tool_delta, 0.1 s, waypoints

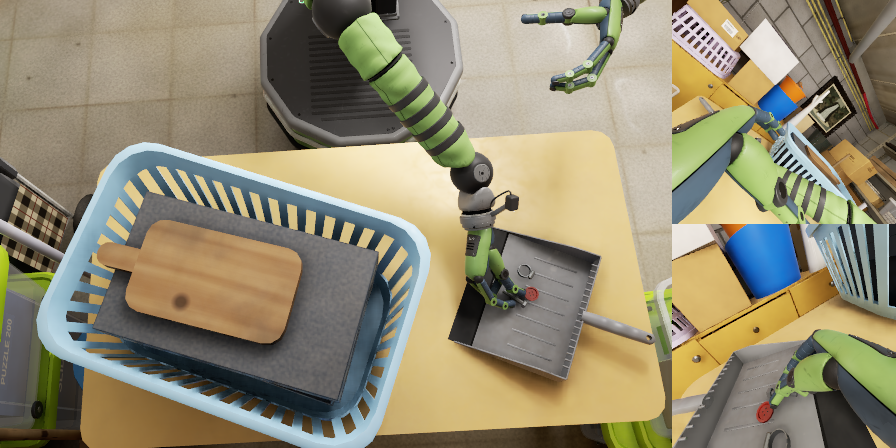R 280 1223 255, 64 58 -51, -61 -2 -79, 2, tips 17 28 146, 15 57 144, 7 34 73. L 300 949 615, -96 13 -26, -25 11 96, 118, tips 15 27 141, 23 -110 144, 6 -110 144. Camera 1242, -5 95 31, 100 5 0

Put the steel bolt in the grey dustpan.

R500499500499500501503t498496500i500500500m500499505 L500500500500500500500
